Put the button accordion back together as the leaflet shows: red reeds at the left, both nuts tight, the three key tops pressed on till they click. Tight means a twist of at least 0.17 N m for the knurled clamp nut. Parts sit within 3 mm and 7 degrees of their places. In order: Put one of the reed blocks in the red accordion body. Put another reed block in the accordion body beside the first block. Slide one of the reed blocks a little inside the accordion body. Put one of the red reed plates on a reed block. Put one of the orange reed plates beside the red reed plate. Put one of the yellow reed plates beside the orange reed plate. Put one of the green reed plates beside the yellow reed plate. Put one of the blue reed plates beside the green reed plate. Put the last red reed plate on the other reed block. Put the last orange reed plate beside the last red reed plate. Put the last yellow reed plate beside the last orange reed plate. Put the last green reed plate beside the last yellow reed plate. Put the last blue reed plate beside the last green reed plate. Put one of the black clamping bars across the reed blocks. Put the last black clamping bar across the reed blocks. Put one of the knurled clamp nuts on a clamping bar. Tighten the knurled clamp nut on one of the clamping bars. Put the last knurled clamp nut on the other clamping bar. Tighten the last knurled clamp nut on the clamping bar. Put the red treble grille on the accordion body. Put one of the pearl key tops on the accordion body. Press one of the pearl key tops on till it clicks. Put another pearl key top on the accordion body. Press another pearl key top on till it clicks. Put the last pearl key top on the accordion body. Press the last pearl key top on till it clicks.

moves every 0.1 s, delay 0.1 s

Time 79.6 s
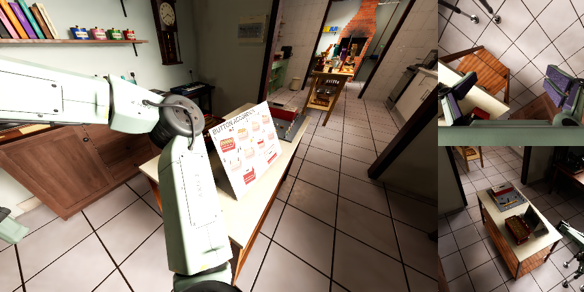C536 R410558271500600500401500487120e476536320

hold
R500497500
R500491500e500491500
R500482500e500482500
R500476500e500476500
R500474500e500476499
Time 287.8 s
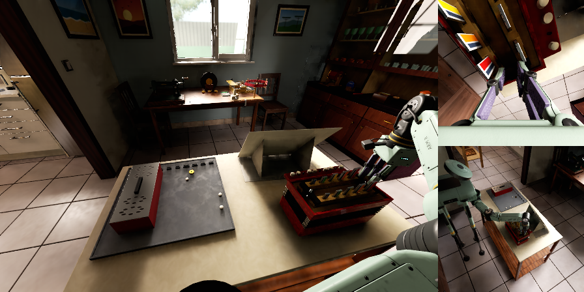C536 R632597337500600500538500592023e580560266

R500499500500552500500
R500500500500552500500
R500500500500551500500
R500500500500551500500
R500500500500552500500
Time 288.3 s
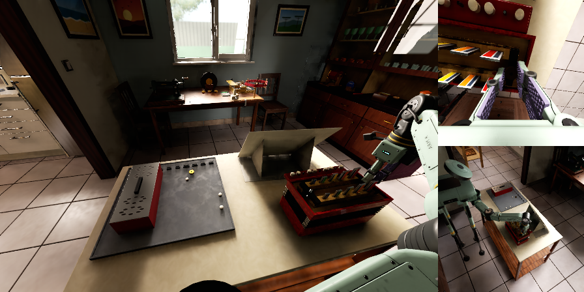C536 R631597337500600500597500524023e580559266

R500500500500551500500
R500500500500551500500
R500500500500550500500
R501500499500550500500
R501500499500548500515
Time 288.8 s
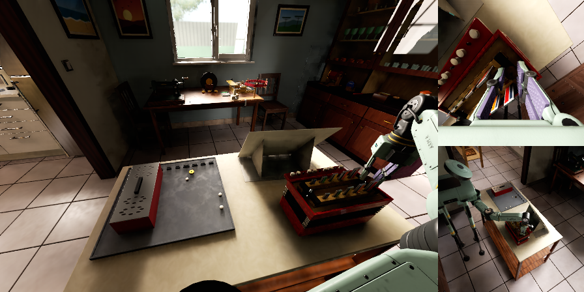C536 R631597337500600500576500435023e580559266

R501500499499530500506
R500500500499511500500
R499499500500502500500
hold
R500502500
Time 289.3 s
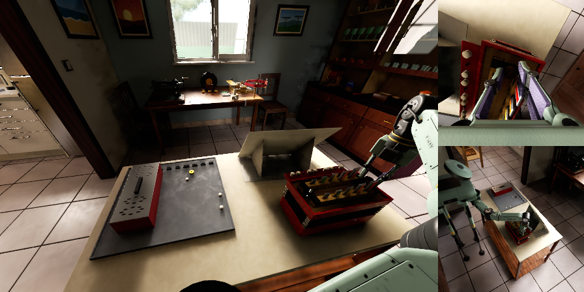C536 R631597337500600500548500412029e580558266

R500504500500496500500
R500504500500477500500
R501502500500456500500
R500500500500445500500
R500500500500445500500
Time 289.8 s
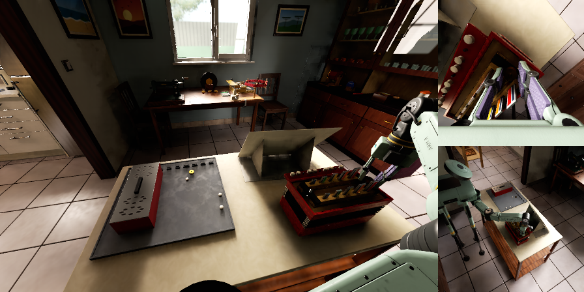C535 R632598337500600500580500440029e580559266

R500500500500444500500
R500500500500443500500
R500500500500443500500
R500500500500443500500
R500500500500444500500
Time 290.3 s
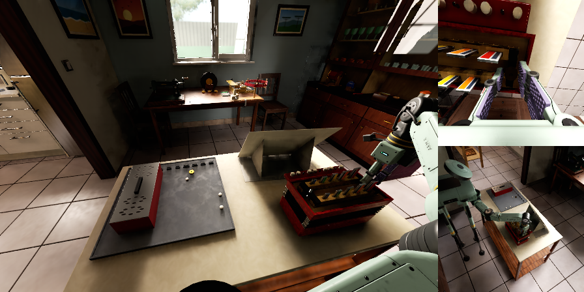C536 R632598337500600500592500538029e581560266

R500500500500443500500
R500500500500443500500
R500500500500451500490
R500500500500489500500
R500500500500530500500
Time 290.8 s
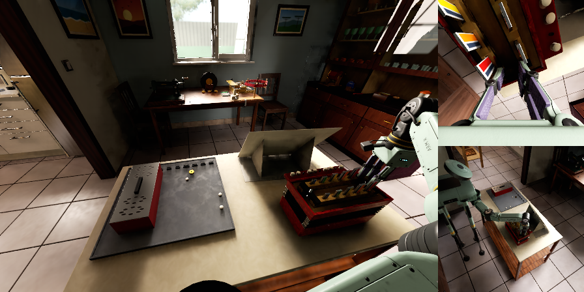C536 R631598337500600500525500597025e581560266

R500500500500552500500
R500499500500556500500
R500499500500558500500
R500499500500556500500
R501499500500558500500
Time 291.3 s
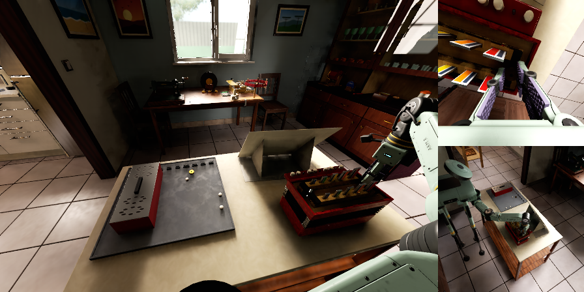C536 R631598337500600500593500537022e581560266

R501499500500558500500e500503500
R501499500500556500500
R501499499500556500500
R501499499500558500500
R501499499500553500500
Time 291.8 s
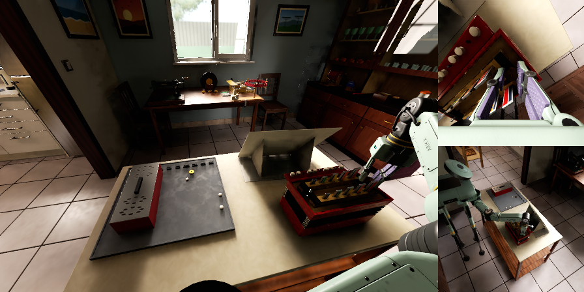C536 R631598337500600500579500438022e581560266

R501499499500533500500
hold
R501499499500503500500
hold
hold
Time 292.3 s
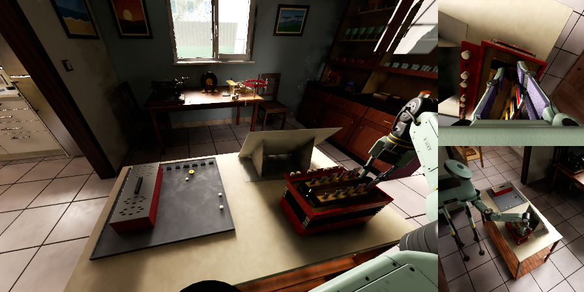C536 R631598337500600500548500412022e581560266

R500499499500499500514
R500499500500496500507
R500500500500477500500
R500501500500456500500
R500501500500444500500
